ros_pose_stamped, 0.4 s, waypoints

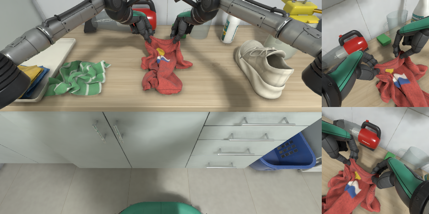R 718 -56 959, -1 33 -94, 99 15 4, 0, tips 16 43 122, 24 57 125, 6 55 123, -11 43 56, -22 42 51. L 716 50 962, -1 -35 -94, -99 14 -4, 0, tips 17 -45 123, 23 -61 124, 6 -55 125, -10 -43 56, -22 -42 51. Base. Head 0 46. Camera 132 0 1291, 60 0 -80, 0 -100 0
right_pose: {position: {x: 0.7181, y: -0.0557, z: 0.9591}, orientation: {x: -0.640, y: -0.749, z: -0.124, w: 0.116}}
right_gripper: {position: 0.0000}
right_thumb: {thumb_x: 0.0164, thumb_y: 0.0435, thumb_z: 0.1217}
right_index: {index_x: 0.0239, index_y: 0.0569, index_z: 0.1251}
right_middle: {middle_x: 0.0057, middle_y: 0.0545, middle_z: 0.1234}
right_ring: {ring_x: -0.0106, ring_y: 0.0434, ring_z: 0.0557}
right_little: {little_x: -0.0224, little_y: 0.0423, little_z: 0.0509}
left_pose: {position: {x: 0.7165, y: 0.0497, z: 0.9620}, orientation: {x: 0.642, y: -0.746, z: 0.128, w: 0.120}}
left_gripper: {position: 0.0000}
left_thumb: {thumb_x: 0.0175, thumb_y: -0.0452, thumb_z: 0.1226}
left_index: {index_x: 0.0231, index_y: -0.0615, index_z: 0.1240}
left_middle: {middle_x: 0.0056, middle_y: -0.0547, middle_z: 0.1254}
left_ring: {ring_x: -0.0098, ring_y: -0.0425, ring_z: 0.0562}
left_little: {little_x: -0.0222, little_y: -0.0422, little_z: 0.0508}
base: {forward: 0.0000, left: 0.0000, turn_left: 0.000}
head: {pan: 0.001, tilt: 0.801}

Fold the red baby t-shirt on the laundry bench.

right_pose: {position: {x: 0.7334, y: -0.0559, z: 0.9302}, orientation: {x: -0.644, y: -0.746, z: -0.116, w: 0.120}}
right_gripper: {position: 0.0002}
right_thumb: {thumb_x: 0.0174, thumb_y: 0.0554, thumb_z: 0.1167}
right_index: {index_x: 0.0220, index_y: 0.0482, index_z: 0.1219}
right_middle: {middle_x: 0.0054, middle_y: 0.0501, middle_z: 0.1209}
right_ring: {ring_x: -0.0107, ring_y: 0.0436, ring_z: 0.0554}
right_little: {little_x: -0.0220, little_y: 0.0423, little_z: 0.0509}
left_pose: {position: {x: 0.7326, y: 0.0500, z: 0.9325}, orientation: {x: 0.643, y: -0.745, z: 0.121, w: 0.128}}
left_thumb: {thumb_x: 0.0173, thumb_y: -0.0591, thumb_z: 0.1165}
left_index: {index_x: 0.0225, index_y: -0.0568, index_z: 0.1224}
left_middle: {middle_x: 0.0057, middle_y: -0.0453, middle_z: 0.1202}
left_ring: {ring_x: -0.0098, ring_y: -0.0426, ring_z: 0.0567}
left_little: {little_x: -0.0218, little_y: -0.0417, little_z: 0.0512}
base: {forward: -0.0001, left: -0.0001, turn_left: -0.001}
